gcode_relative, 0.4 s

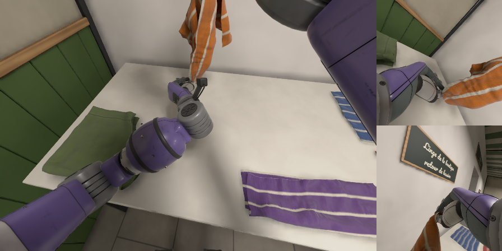R 698 -62 1306, 59 -34 -73, 25 -78 57, 0, tips 15 45 122, 21 56 125, 4 55 124, -13 52 122. L 609 -2 968, 88 -41 -25, -40 -91 11, 0, tips 15 -43 123, 22 -56 125, 4 -55 124, -12 -52 122. Base. Head 0 52. Camera 170 0 1279, 62 0 -79, 0 -100 0

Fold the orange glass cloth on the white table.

T1 G91 G1 X-12.9 Y-42.5 Z-12.2 A0.8 B1.4 C6.5 S0.0
T2 G91 G1 X5.7 Y15.5 Z12.4 A7.9 B0.5 C-6.9 S0.6
